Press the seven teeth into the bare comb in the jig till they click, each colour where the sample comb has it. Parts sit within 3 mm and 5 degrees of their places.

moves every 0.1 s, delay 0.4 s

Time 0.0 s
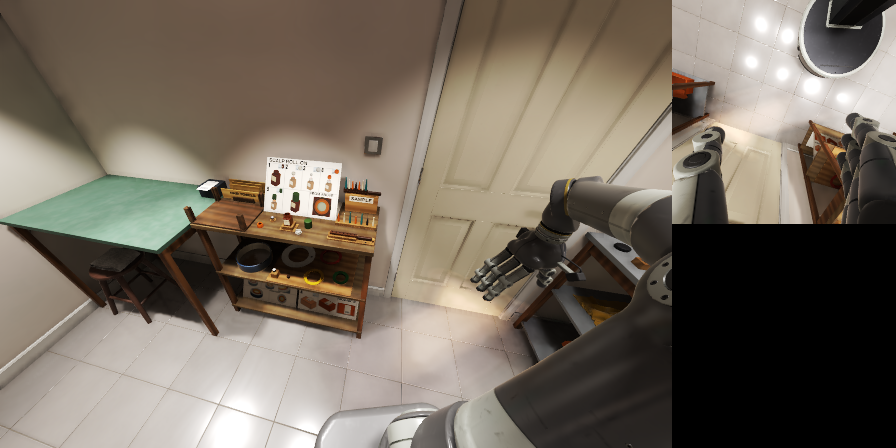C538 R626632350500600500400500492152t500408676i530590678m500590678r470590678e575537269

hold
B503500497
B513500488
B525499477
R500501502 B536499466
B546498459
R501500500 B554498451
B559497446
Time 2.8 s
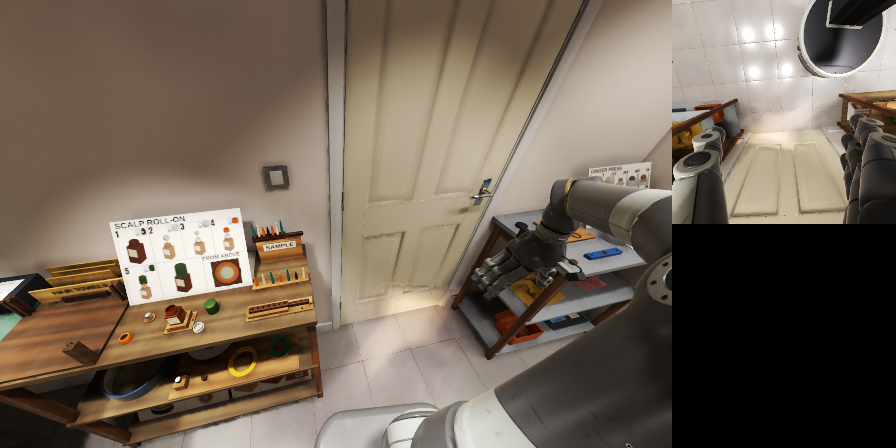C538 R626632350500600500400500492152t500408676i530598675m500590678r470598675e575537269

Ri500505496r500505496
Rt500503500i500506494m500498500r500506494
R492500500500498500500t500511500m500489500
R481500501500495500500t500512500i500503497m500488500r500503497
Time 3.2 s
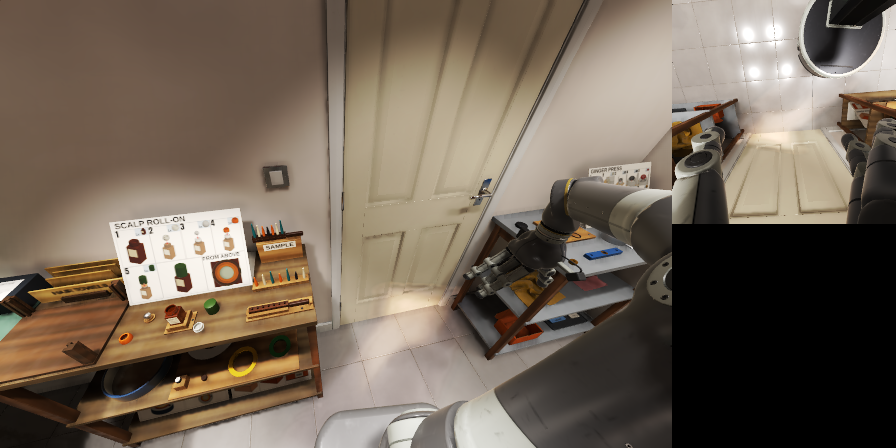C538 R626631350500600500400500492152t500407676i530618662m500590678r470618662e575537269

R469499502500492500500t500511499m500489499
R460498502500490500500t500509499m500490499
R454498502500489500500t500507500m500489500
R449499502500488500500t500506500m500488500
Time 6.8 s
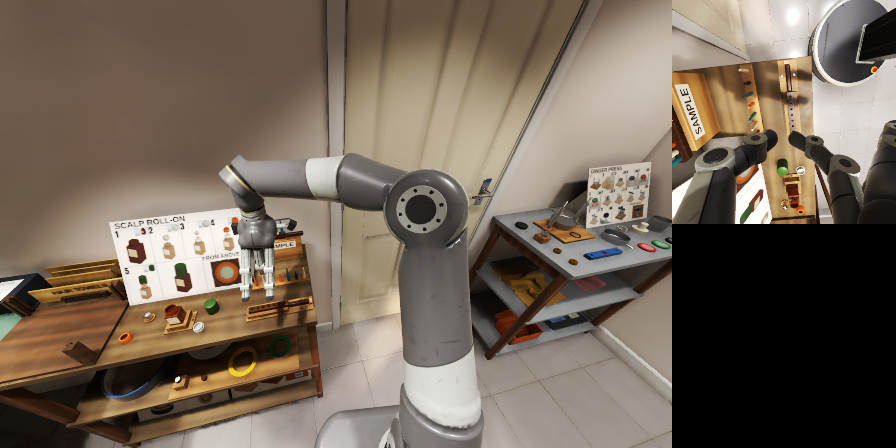C538 R443628367501600500511499401016t500479676i530624658m500518678r470624658e528548319

hold
hold
hold
hold
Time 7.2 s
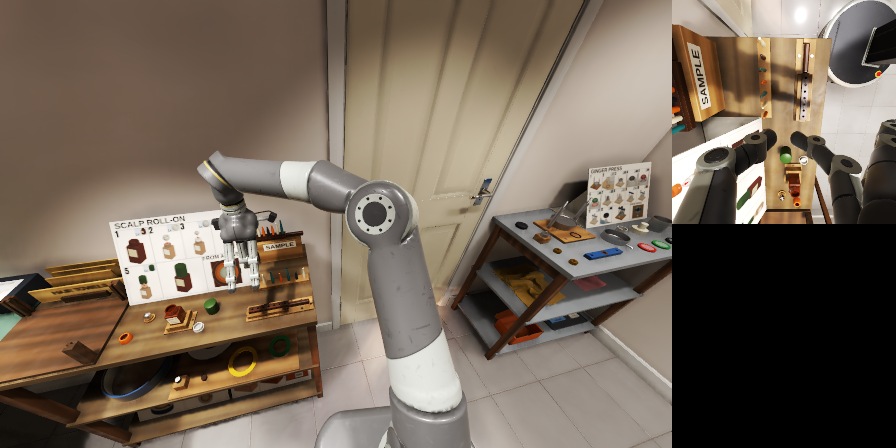C538 R433628373501600499517499402017t500478676i530623659m500519678r470623659e519554325

R504507509
R509515519
R512526525
R512534525498499500500
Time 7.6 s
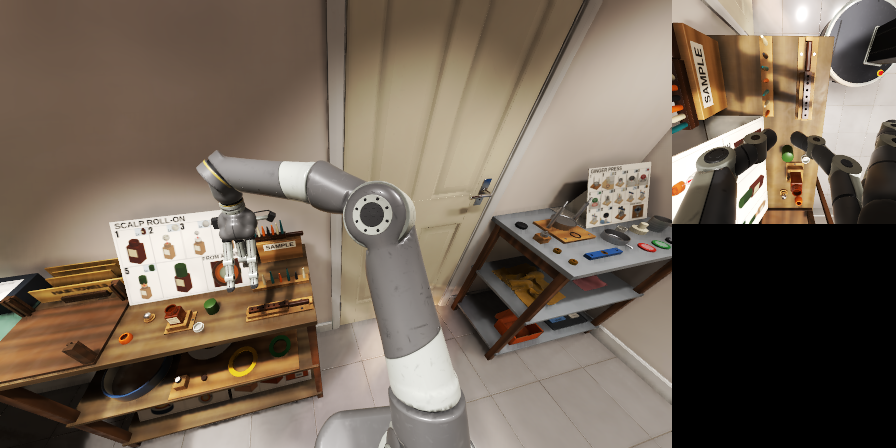C538 R433628373500600500517500402017t500478676i530623659m500519678r470623659e519555325

R510541521497498499500e503523522
R508546517496498499500
R505548509496498500500
R502546503496499500500
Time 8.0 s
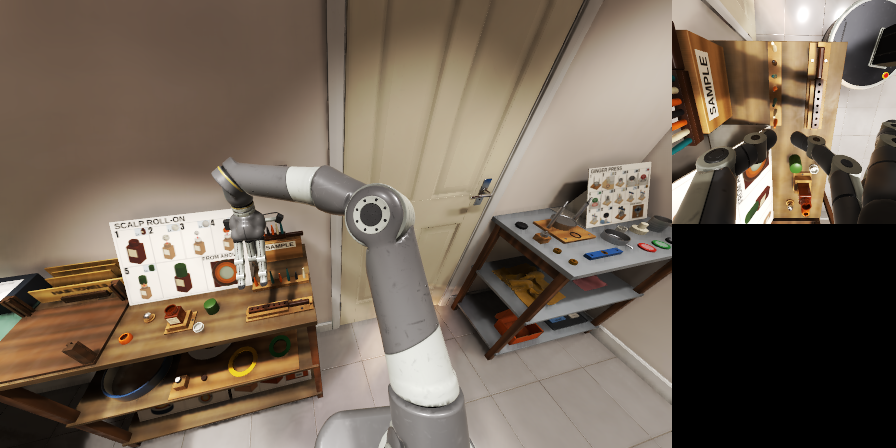C538 R437638383500600498518498402017t500478676i530623659m500519678r470623659e520560331

R500539501
R500532501
R501522500
R500513499
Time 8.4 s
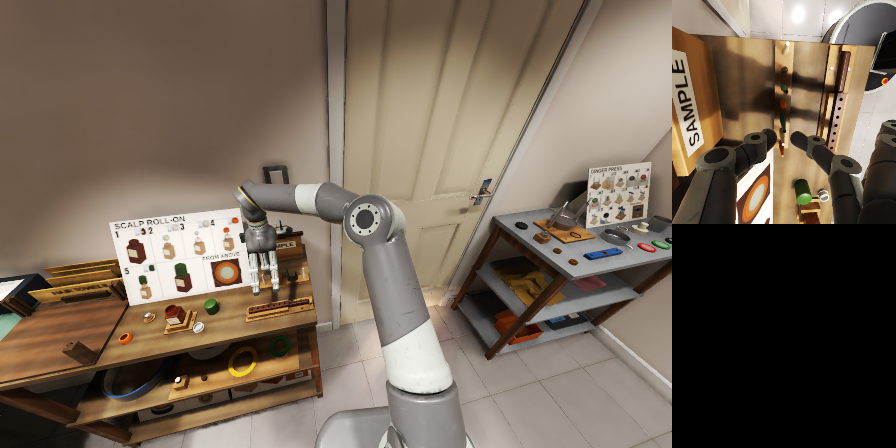C538 R440659387502600491520491403017t500478676i530623659m500519678r470623659e519571340

R500507499500499500500
R500502500
hold
hold
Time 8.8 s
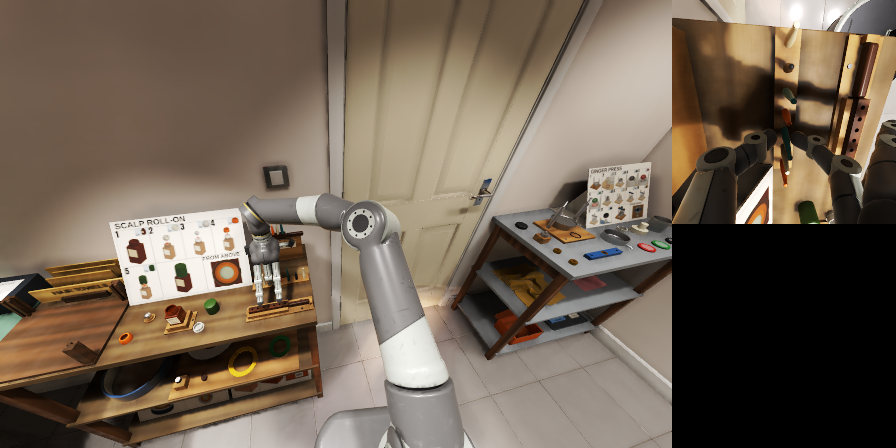C538 R439670387502600491520491403017t500478676i530623659m500519678r470623659e519576342

R500499499
R500499498
hold
R501499500
hold
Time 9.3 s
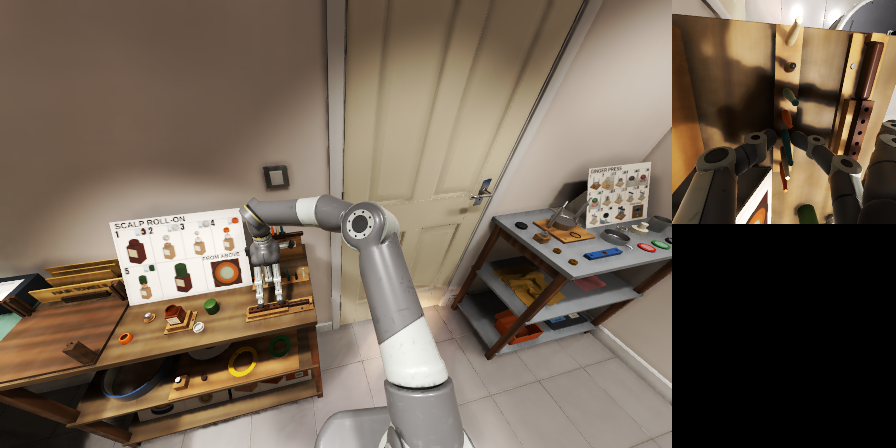C538 R439671387502600491521491403017t500478676i530623659m500519678r470623659e519576342

hold
Rt500502500m500499500
hold
hold
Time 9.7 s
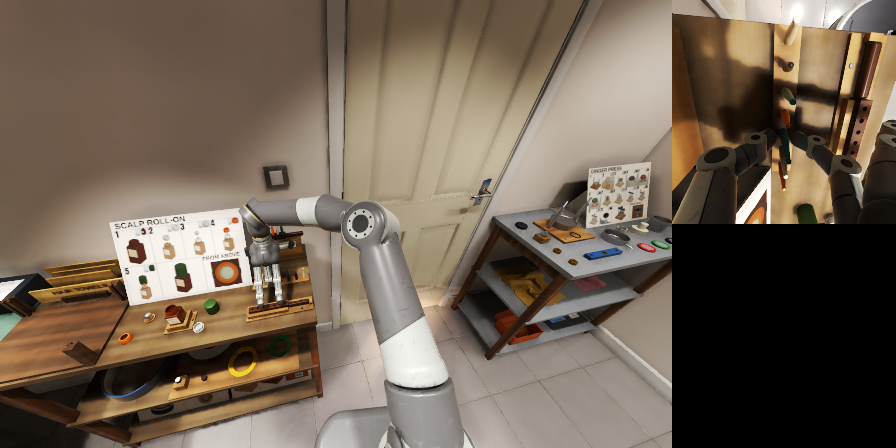C538 R440670387502600491521491403017t500478676i530623659m500519678r470623659e519575342

Rm500499500
Rt500502500m500499500
hold
Rm500499500
Rt500502500m500499500
Rm500499500
Rt500502500m500499500
Rt500502500m500499500
Rt500502500m500499500
Rt500502500
Rt500502500
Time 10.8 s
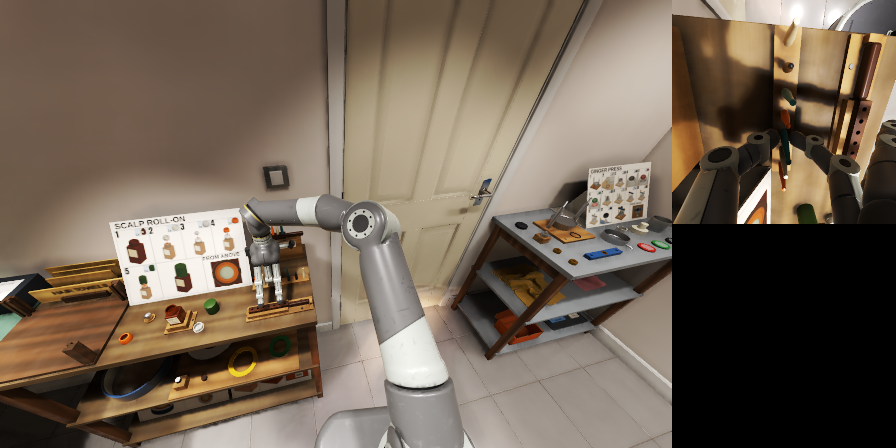C538 R440670387502600491521491403011t500482676i530623659m500517678r470623659e519576342

Rt500503500
hold
hold
Rt500502499m500499500
hold
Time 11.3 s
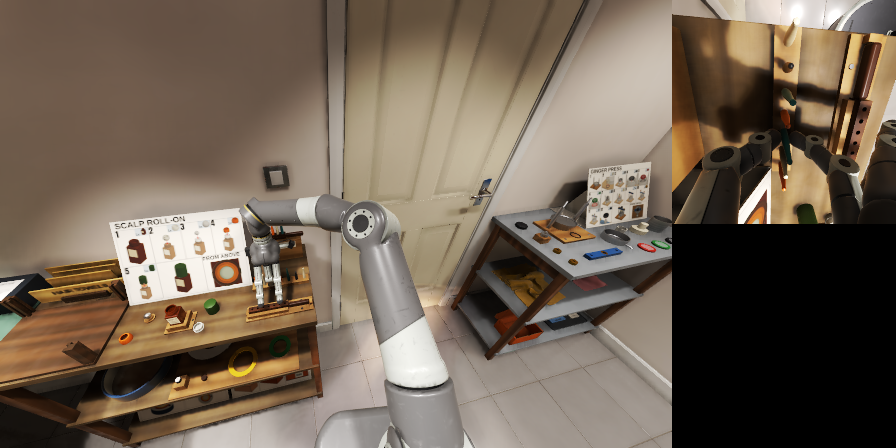C538 R440670387502600491521491403009t500484676i530623659m500517678r470623659e519576342

Rt500501499
R500499500t500499499m500499500
R500492500
R500482500
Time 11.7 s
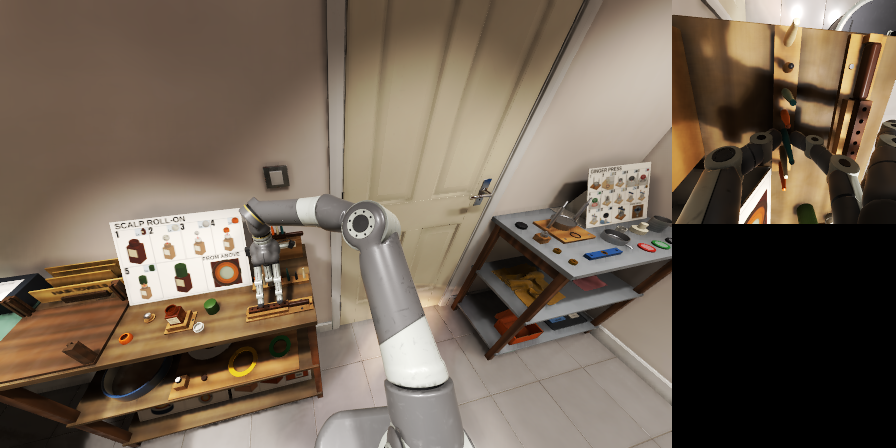C538 R440670387502600491521491403009t500485676i530623658m500517678r470623658e519575342

R500468500t500501500e501490493
R499460496e501486491
R494468480
R486480462
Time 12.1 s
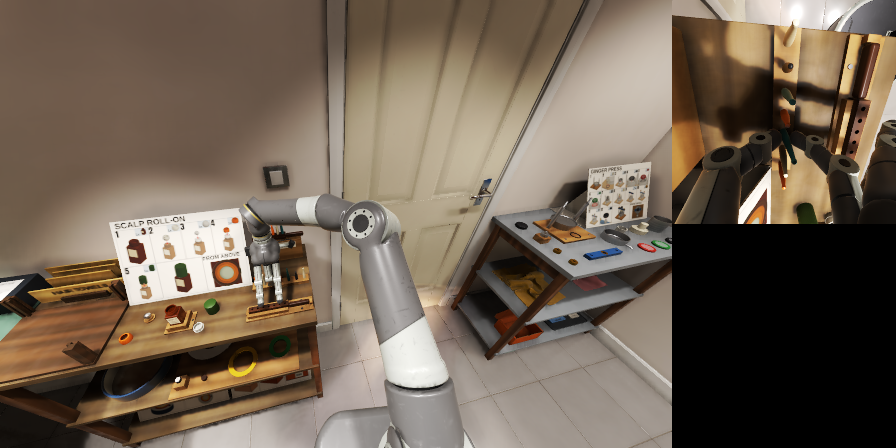C538 R440668387502600491521491403010t500484676i530623658m500517679r470623658e519574341

R483493452m500499500
R483503451
R486511458499500500500
R489516467
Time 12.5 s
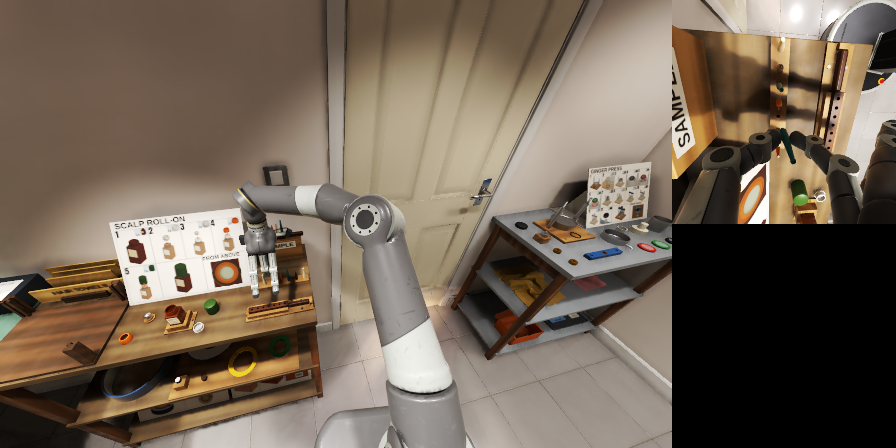C538 R437654381502600491521491403009t500485676i530623658m500517679r470623658e519566336

R493517480
R496515490499500500500e499507506
R499509496
hold
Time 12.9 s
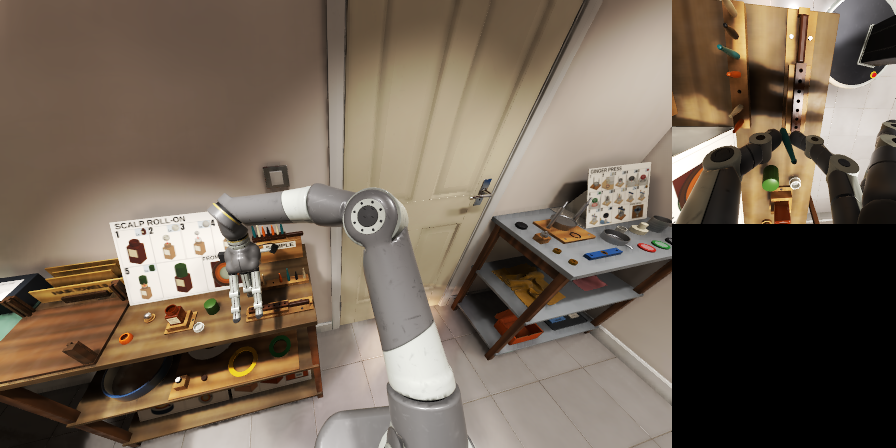C538 R431656361502600491521491403009t500485676i530623658m500517679r470623658e518562332

hold
hold
R500504500t500505498i500501499m500491496r500501499
R500507499t500516493i500498502m500473488r500498502
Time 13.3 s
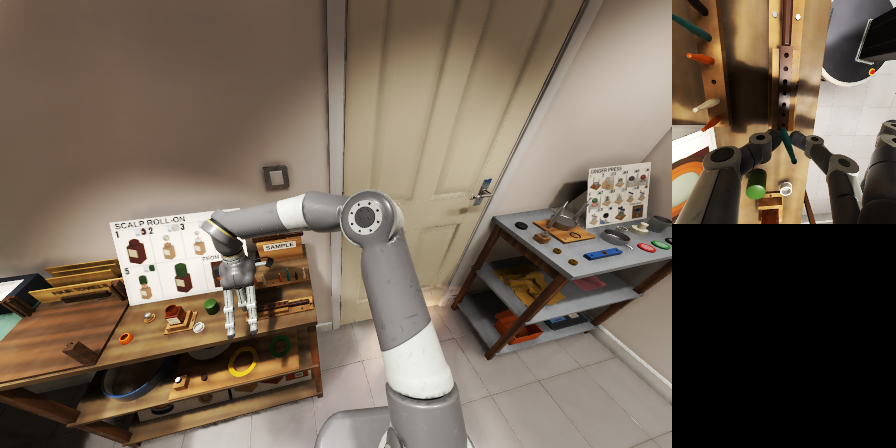C538 R429661357502600490521490403009t500485676i530623658m500517679r470623658e518564333

R500508499t500526486i500494505m500460476r500494505
R501507500t500529483i500492507m500457473r500492507
R501506500t500529484i500491507m500458474r500491507
R500506500i500492506r500492506
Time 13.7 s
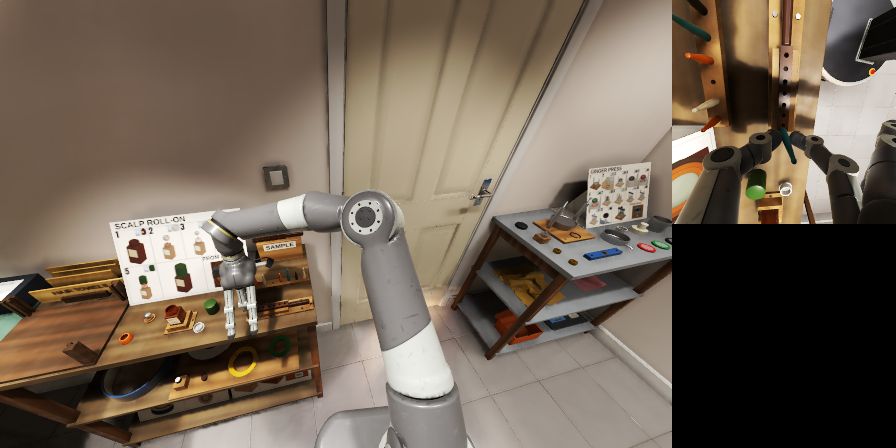C538 R429662357502600490521490403007t500485676i530623659m500516678r470623659e517565334

R500504500t500527485i500494505r500494505
Ri500497502r500497502
hold
Ri500498501r500498501
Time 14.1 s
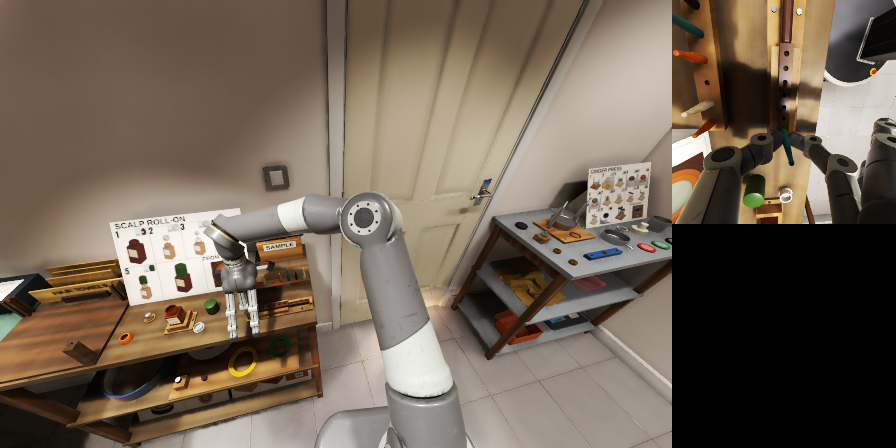C538 R429665357502600490521490403004t500487675i530615665m500514677r470615665e517566335

R500501500
R500505500
R500509500i500497502r500497502
R500510500i500496502r500496502
R501512500
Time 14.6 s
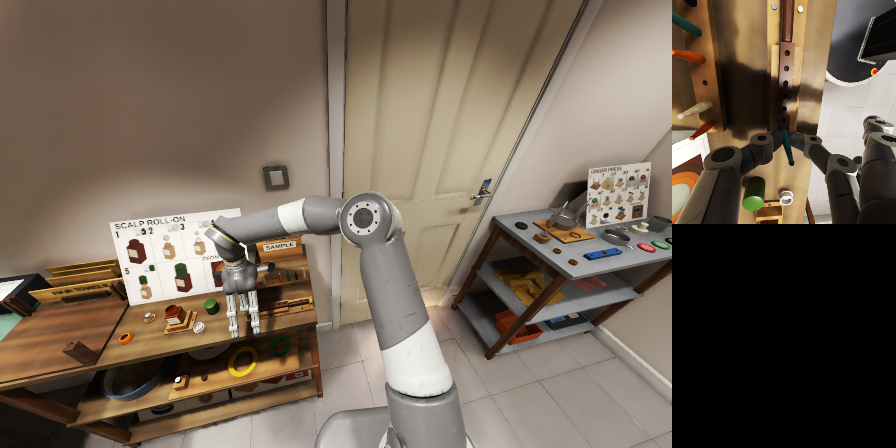C538 R429666357502600490521490403004t500487675i530608670m500514677r470608670e517566335

R501508500
R501504499i500497501m500457474r500497501
R500504499i500496502r500496502
R500504500
